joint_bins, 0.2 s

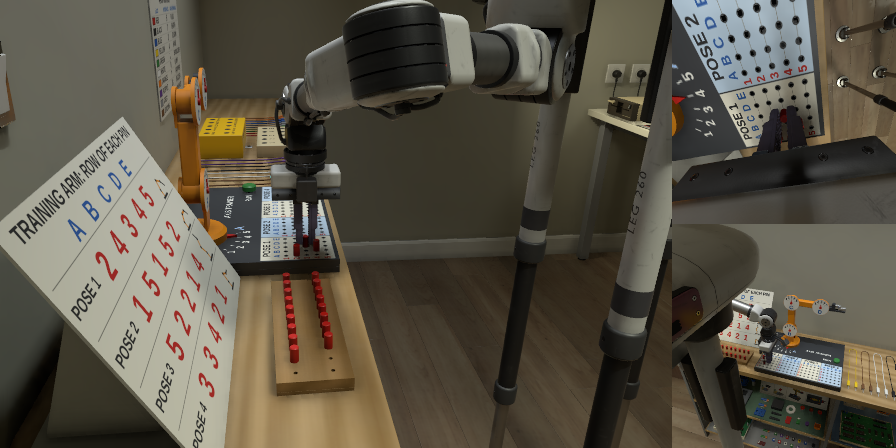R joints -51 97 106 136 97 73 5, 559 -84 45, 1 -1 -100, -100 0 -1, 10. Torso joints 658. Camera 610 815 430, -11 -92 -37, -99 11 1

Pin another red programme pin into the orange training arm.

128 128 128 127 126 129 129 55 128
